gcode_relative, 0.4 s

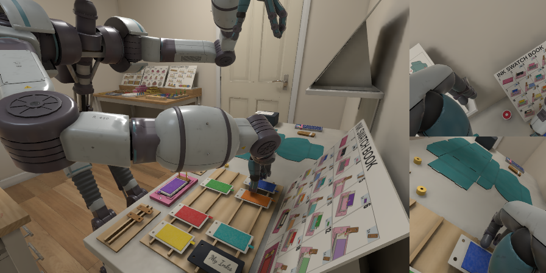R 748 117 15, 0 0 -100, 0 100 0, 26, tips 24 26 133, 25 91 135, 9 54 85. L 660 240 496, 0 0 -100, -100 0 0, 119, tips 22 14 152, 30 -130 154, 6 -130 154. Base. Camera 906 -455 412, -51 78 -36, 84 54 -2

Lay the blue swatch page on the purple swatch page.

T1 G91 G1 X-4.8 Y-3.8 Z25.2 A-0.2 B-0.1 C-5.4 S11.9
